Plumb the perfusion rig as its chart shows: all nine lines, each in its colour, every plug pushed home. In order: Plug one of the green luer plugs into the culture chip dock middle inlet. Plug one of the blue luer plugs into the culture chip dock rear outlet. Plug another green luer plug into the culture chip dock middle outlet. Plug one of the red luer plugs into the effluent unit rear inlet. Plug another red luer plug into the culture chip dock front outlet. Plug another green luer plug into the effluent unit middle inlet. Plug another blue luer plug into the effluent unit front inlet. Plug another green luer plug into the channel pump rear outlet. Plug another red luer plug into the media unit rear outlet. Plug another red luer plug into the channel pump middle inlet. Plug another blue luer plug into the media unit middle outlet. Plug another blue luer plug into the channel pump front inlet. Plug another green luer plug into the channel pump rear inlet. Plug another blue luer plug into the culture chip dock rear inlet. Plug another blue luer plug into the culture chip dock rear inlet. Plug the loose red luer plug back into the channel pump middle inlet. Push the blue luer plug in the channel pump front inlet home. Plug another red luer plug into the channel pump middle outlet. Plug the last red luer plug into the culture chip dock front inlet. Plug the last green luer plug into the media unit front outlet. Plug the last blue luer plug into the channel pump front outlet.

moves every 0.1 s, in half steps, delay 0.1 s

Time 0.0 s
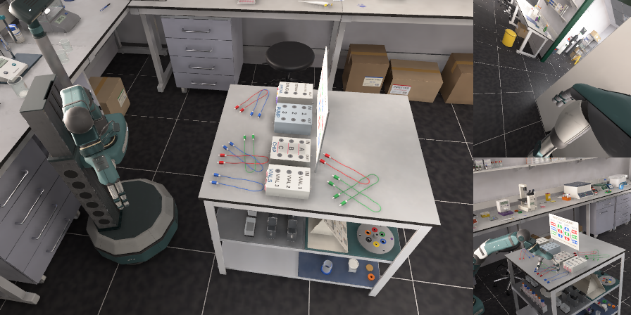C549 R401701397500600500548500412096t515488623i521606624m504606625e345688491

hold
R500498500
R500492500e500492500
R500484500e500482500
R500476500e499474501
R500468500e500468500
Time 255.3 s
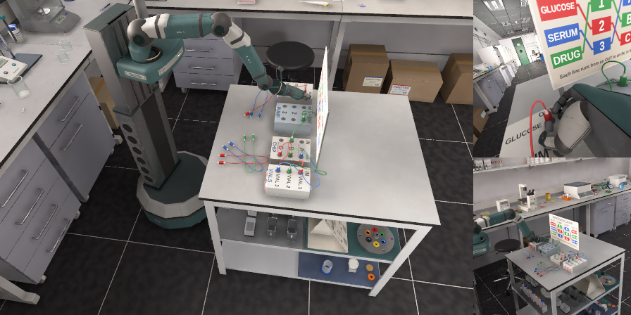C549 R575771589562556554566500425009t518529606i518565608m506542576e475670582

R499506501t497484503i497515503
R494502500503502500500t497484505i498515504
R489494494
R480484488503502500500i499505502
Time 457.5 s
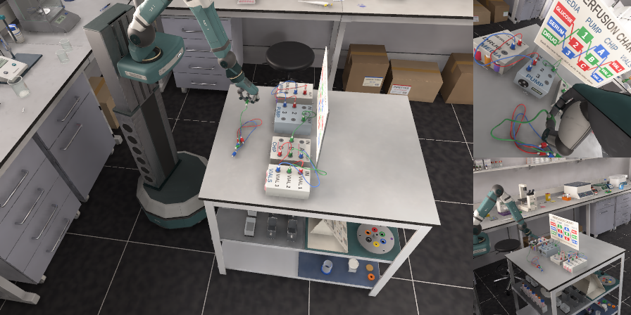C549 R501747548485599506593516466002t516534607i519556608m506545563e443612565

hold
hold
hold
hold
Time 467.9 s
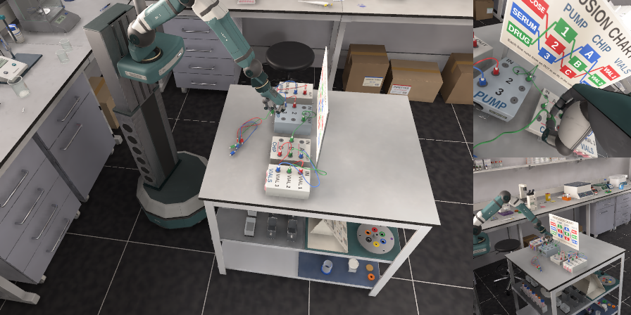C549 R529746527489599505591512460002t516534607i519556608m506545563e452626557

R537492472499502499500
R539492474
R536494476500502497500
R527494482
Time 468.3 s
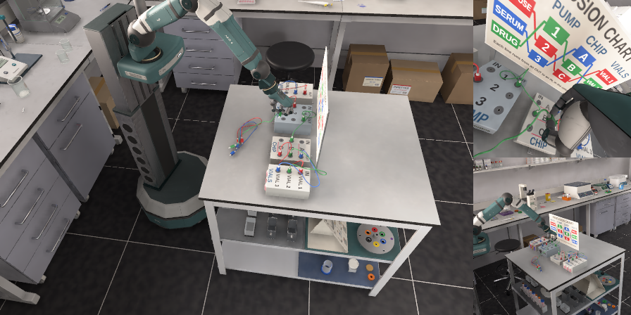C549 R537744522491599504591510459002t516534607i519556608m506545563e455630555

R517496486499500499500
R507498493499500499500
hold
hold
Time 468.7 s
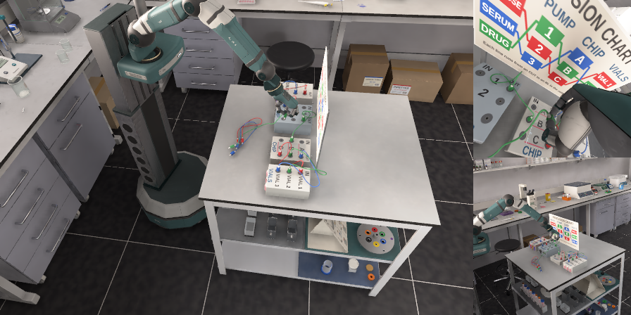C549 R542743519492600504591509459002t516534607i519556608m506545563e456633554

hold
hold
hold
hold
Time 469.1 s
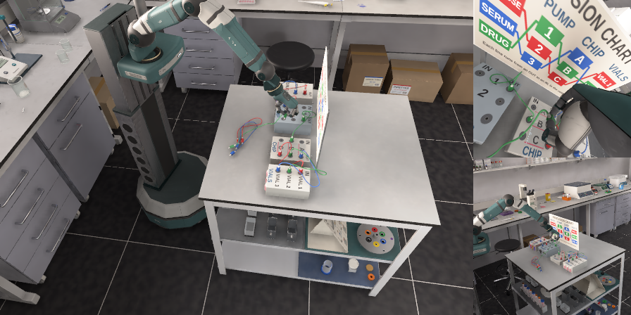C549 R542744519492600504591509459002t516534607i519556608m506545563e456633554

hold
hold
hold
hold
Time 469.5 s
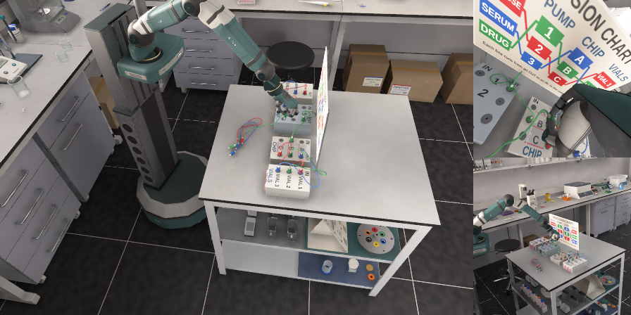C549 R542744519492600504591509459002t516534607i519556608m506545563e456633554

hold
hold
hold
hold
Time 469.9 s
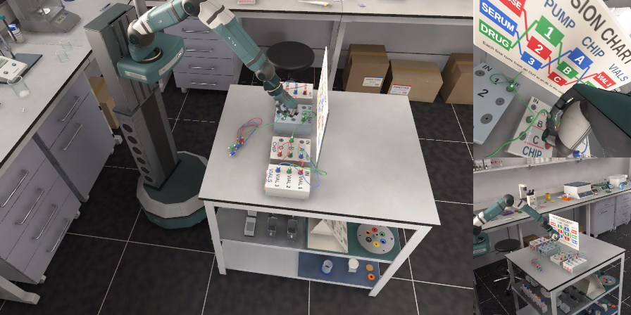C549 R542744519492600504591509459002t516534607i519556608m506545563e456633554

hold
hold
R503492503
R507482510500502497500
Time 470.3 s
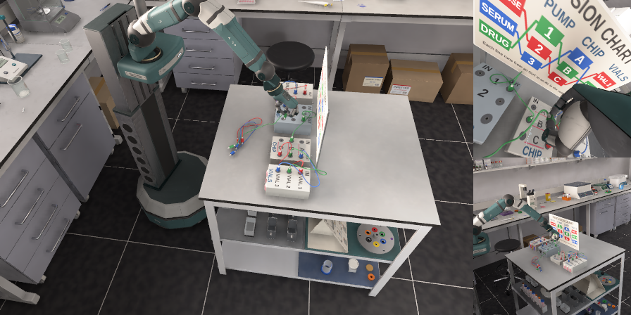C549 R542744519492600504591509459002t516534607i519556608m506545563e456633554

R515472524503506492500
R524470538506510486500
R530474551510516479500
R535484558514520475500
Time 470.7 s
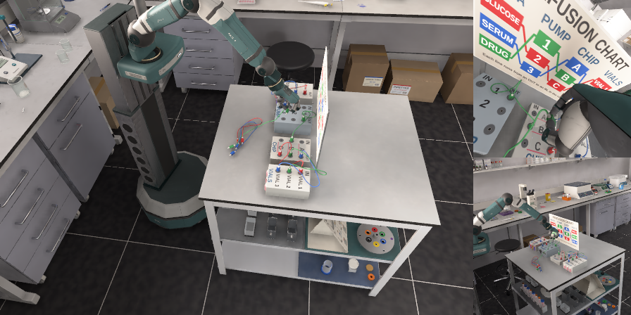C549 R545739523498600506589505455002t516534607i519556608m506545563e455630556

R537494561516520473500
R539500563519518473500
R537508564519518473500
R537514564522518473500
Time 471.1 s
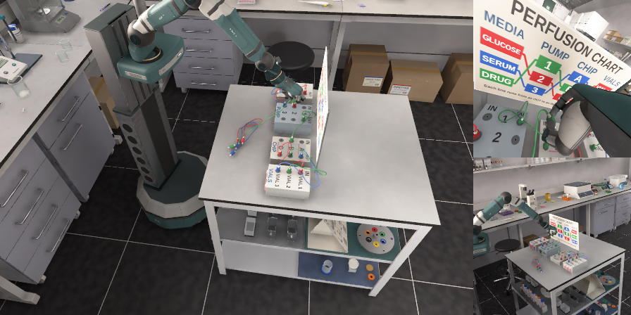C549 R553737536517597516582495443002t516534607i519556608m506545563e456628562

R536522560522516473500
R536526557523516472500
R532532556524514473500
R530538551526514475500
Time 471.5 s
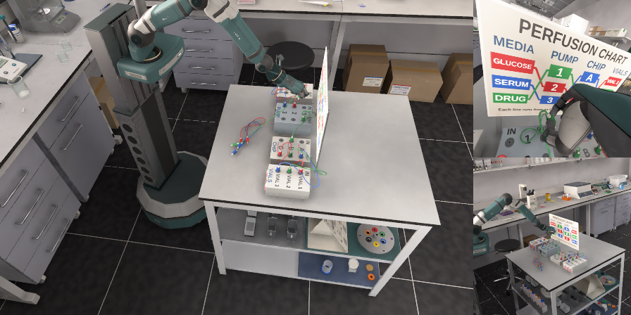C549 R562741550540587529572489431002t516534607i519556608m506545563e462635567

R529546547526514475500
R524552541526514475500
R519558534526512475500
R514562526526512478500t503518489i503483489
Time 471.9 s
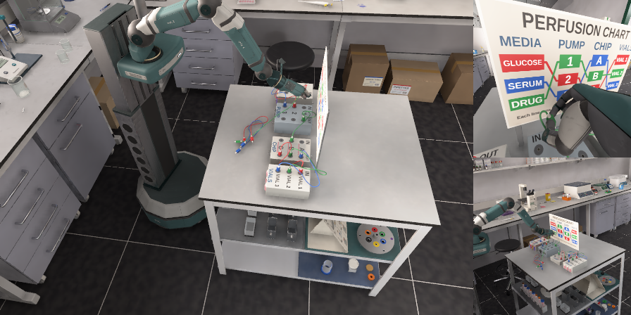C549 R568749559555574538564491424002t516534607i519556608m506545563e467644569

R510562519523512480500
R506556511519510485500
R503540506513506490500
R500526503506504494500
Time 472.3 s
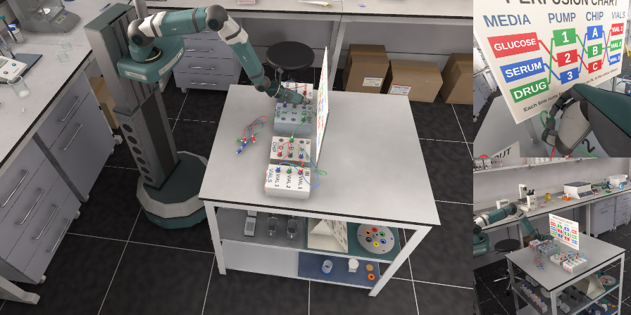C549 R571761564568559544557496418001t517534607i519556609m506545563e472658571

R499512499
R499506499501500499500
hold
hold
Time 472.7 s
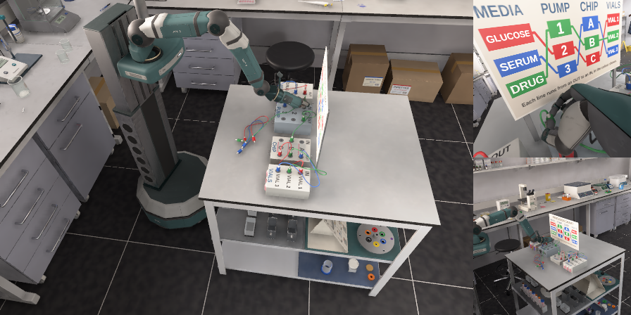C549 R571764564570556545555497417001t517534607i520556609m506545563e473662571

hold
hold
hold
hold
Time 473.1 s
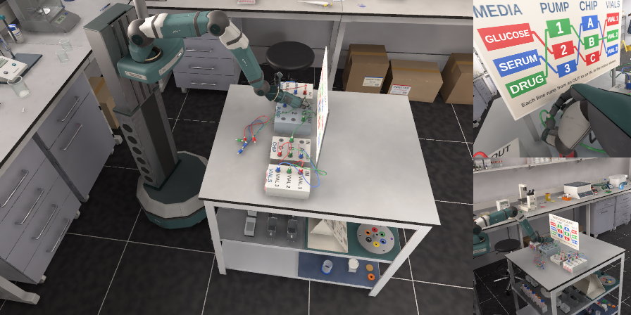C549 R571764564570556545555497417001t517534607i520556609m506545563e473662571

hold
hold
hold
hold
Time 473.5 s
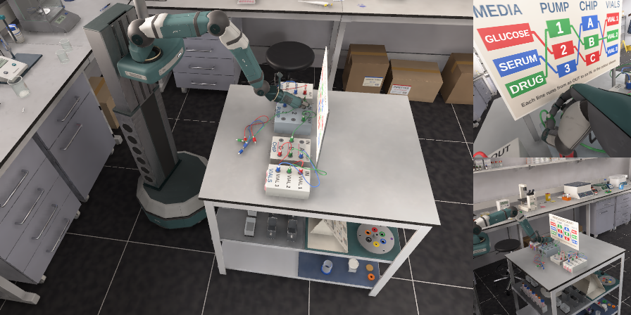C549 R571764564570556545555497417001t517534607i520556609m506545563e473662571

hold
hold
hold
hold
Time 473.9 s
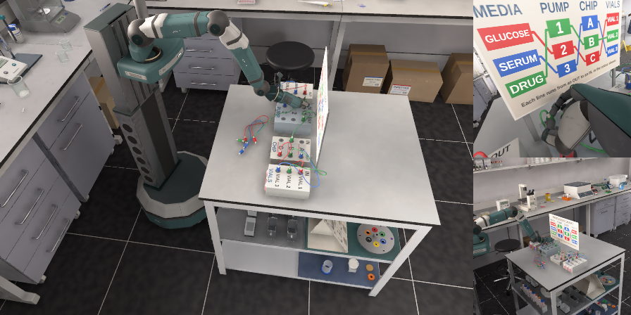C549 R571764564570556545555497417001t517534607i520556609m506545563e473662571

hold
hold
hold
hold
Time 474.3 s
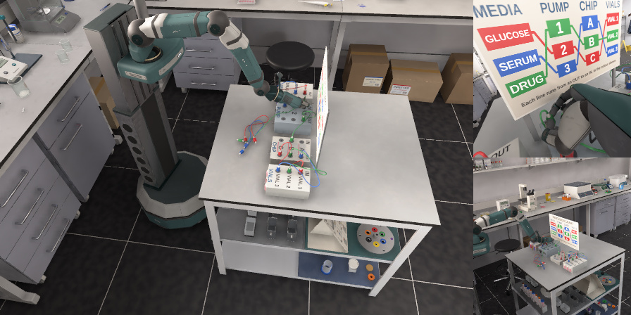C549 R571764564570556545555497417001t517534607i520556609m506545563e473662571

hold
hold
hold
R500508500507502504500
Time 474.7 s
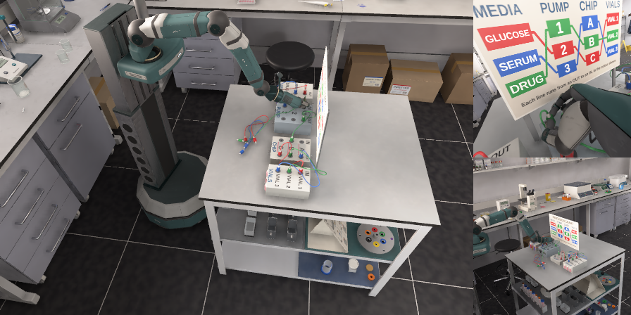C549 R571764564570556545555497417001t517534607i520556609m506545563e473662571

R501516501513506507500
R501518501511504506500
R499514501
R499510501501500501500
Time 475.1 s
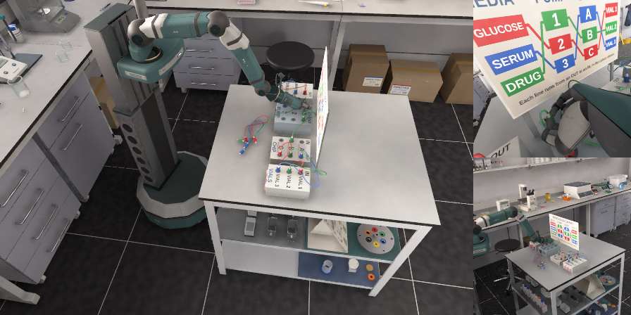C549 R571766564569556546553505415001t517534607i520556609m506545563e473663571

hold
R499504504
R498504507
R496506504
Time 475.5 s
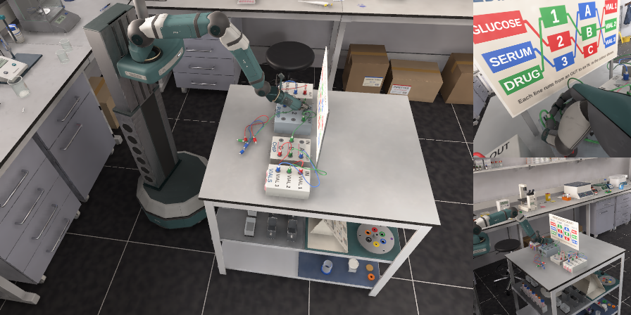C549 R571767564569556546553505415001t517534607i520556609m506545563e473664571

R493506498
R496506493
R502506493
R507506496500500500500
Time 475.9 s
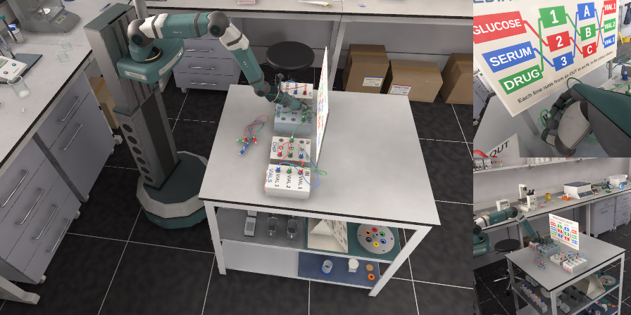C549 R570767564569556546553505415001t518534607i520556609m506545563e473664571

R508506500
R504506504
R497508506
R496512504
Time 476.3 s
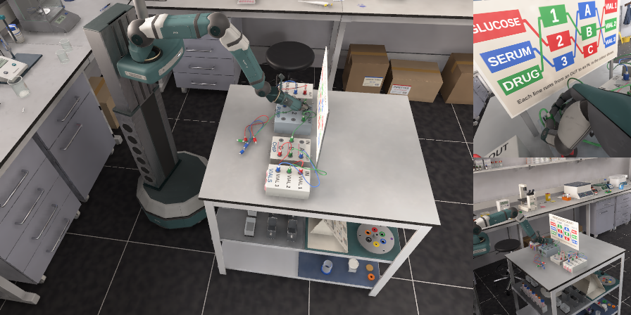C549 R571767564569556546553505415001t518534607i520556608m506545563e473664571

R496514501
hold
hold
R499512501
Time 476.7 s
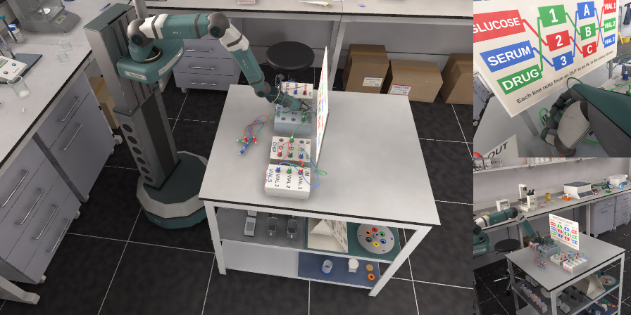C549 R571768564569555546553505415001t519534606i520556609m506545563e473665570

hold
hold
hold
hold
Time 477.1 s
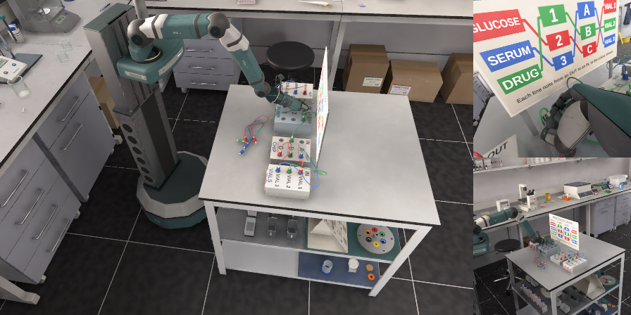C549 R571768564569555546553505415001t519535606i520556608m506545563e473665570

hold
hold
hold
hold
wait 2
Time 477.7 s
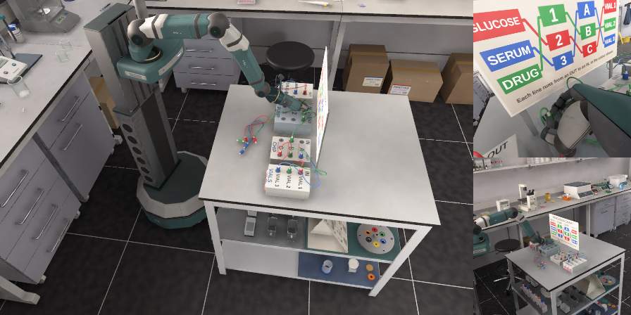C549 R571768564569555546553505415000t519535606i520556608m506545563e473665570

hold
R499506501
R499502501
R499494501
R499486501
R501482501
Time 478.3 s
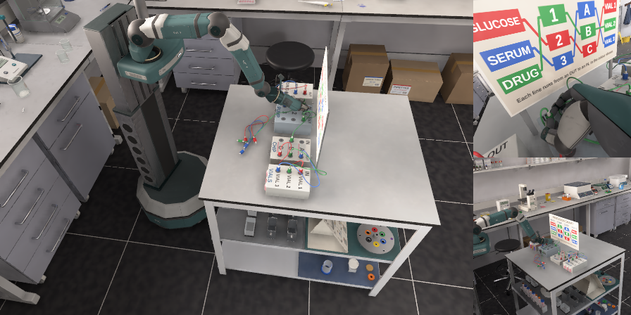C549 R571768564569556546553505415001t518535606i520556608m506545563e473664571

R501486501
R501492501
hold
hold
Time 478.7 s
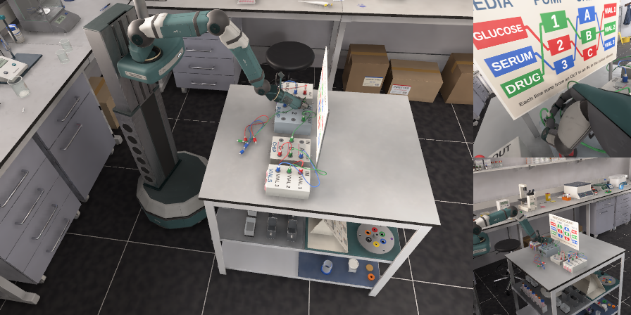C549 R571765564569556546553505415001t518535606i520556609m506545563e473662571

hold
hold
hold
R501510499497498500500
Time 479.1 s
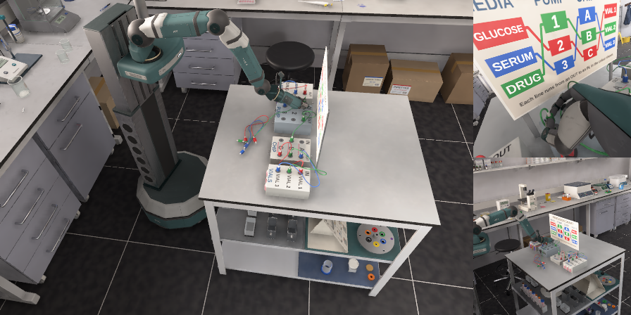C549 R571765564569556546553505415001t518535606i519556609m506545563e473661571

R501516499494498497500
R501518499496498499500
R500512500
R500506500
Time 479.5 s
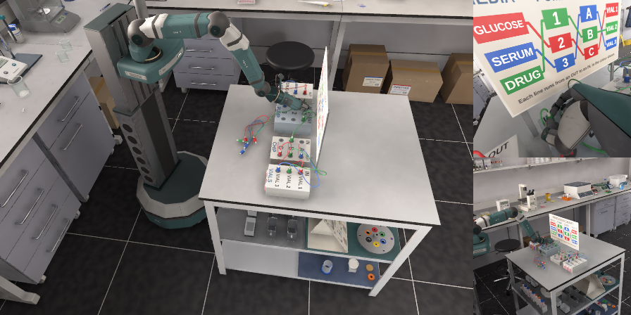C549 R571767564569556546554503416001t518535606i519556609m506545563e473664571

R499506501
R499506504
R497506508
R494506506
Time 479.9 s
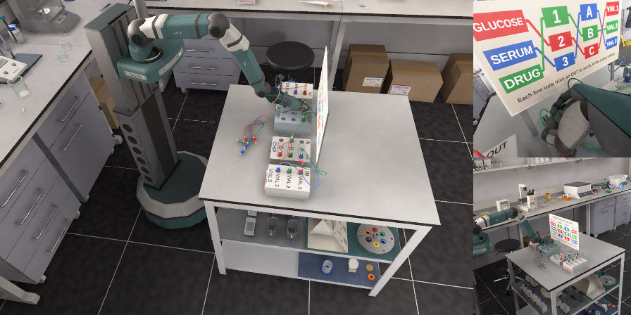C549 R571768564569556546554502416001t518535606i520557609m506545563e473665571

R492506500500500500500
R494506497
R500506494t502518490i503482487
R503506497
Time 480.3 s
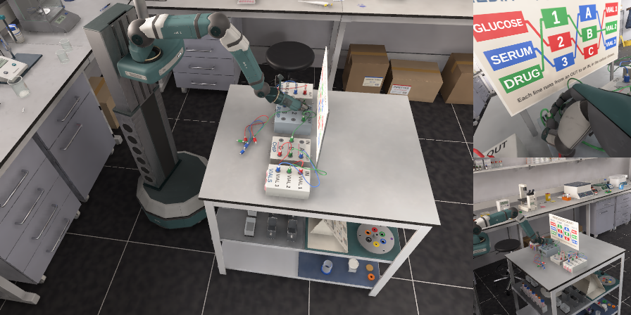C549 R571768564569556545554502416001t518535606i520557609m506545563e473665570

R507506502
R503508506
R497510506
R496512504
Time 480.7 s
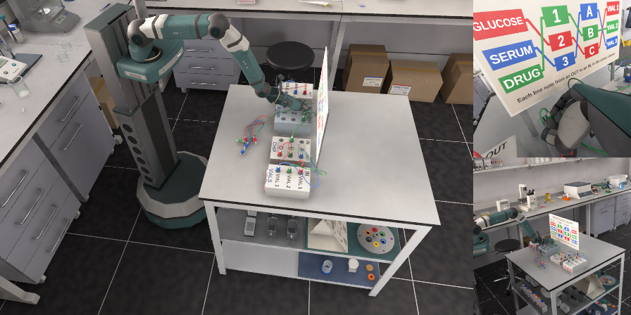C549 R571768564569556546554502416001t518534607i518557609m506545563e473665570

R494514503
R496516501
hold
hold
